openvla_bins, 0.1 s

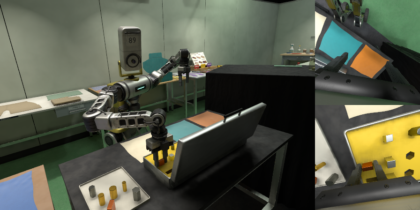R 15 249 811, 5 95 31, 81 -22 55, 35. L 196 -164 1358, 6 95 31, 53 -29 80, 110. Base. Camera 557, -6 -95 -31

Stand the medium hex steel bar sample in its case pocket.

127 122 127 128 128 128 82 128 128 128 128 128 128 255 128 128 128
